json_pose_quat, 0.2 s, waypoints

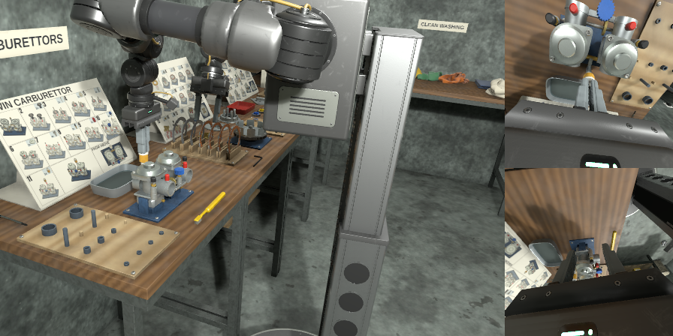R 379 -203 1048, 0 34 -94, -100 0 0, 48. L 486 9 1007, 0 0 -100, 15 99 0, 5. Base. Camera -11 989 1428, 18 -90 -40, -97 -22 6
{"right": {"position": [0.379, -0.203, 1.048], "rotation": [0.123, -0.695, 0.698, 0.122], "gripper": 0.048}, "left": {"position": [0.486, 0.009, 1.007], "rotation": [0.000, 0.074, 0.997, -0.001], "gripper": 0.005}, "base": [0.000, 0.000, 0.000]}

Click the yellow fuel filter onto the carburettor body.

{"right": {"position": [0.378, -0.203, 1.049]}, "left": {"position": [0.487, 0.009, 1.010], "rotation": [-0.001, 0.074, 0.997, -0.001], "gripper": 0.000}}
